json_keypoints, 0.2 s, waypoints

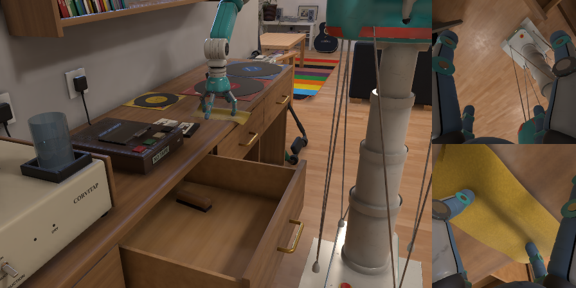R 112 -541 180, 2 1 -100, 1 100 1, 92, tips 0 -53 123, 95 0 110, 0 53 123, -95 0 110. L 418 -27 605, 0 0 -100, 0 -100 0, 126, tips 0 73 123, 73 0 123, 0 -73 123, -73 0 123. Camera 1247 -38 623, -83 -38 -42, -40 92 -3
{"right": {"points": [110.6, -542.5, 299.6, 111.9, -597.3, 179.1, 113.0, -485.6, 180.1], "thumb": [0.0, -52.6, 122.8], "index": [95.0, 0.0, 109.7], "middle": [0.0, 52.5, 123.1], "ring": [-95.1, 0.0, 109.6]}, "left": {"points": [418.0, -26.8, 725.5, 417.6, -99.8, 605.5, 417.7, 46.3, 605.5], "thumb": [0.0, 72.7, 123.1], "index": [72.8, 0.0, 123.1], "middle": [0.0, -72.8, 123.1], "ring": [-72.8, 0.0, 123.1]}}

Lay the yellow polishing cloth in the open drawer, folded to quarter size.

{"right": {"points": [108.8, -542.5, 296.7, 110.2, -598.5, 176.4, 111.7, -485.1, 177.0], "thumb": [0.0, -52.1, 122.8], "index": [96.1, 0.0, 108.2], "middle": [0.0, 55.2, 122.6], "ring": [-96.0, 0.0, 108.7]}, "left": {"points": [418.1, -27.4, 724.8, 418.0, -100.4, 604.8, 418.1, 45.7, 604.8]}}
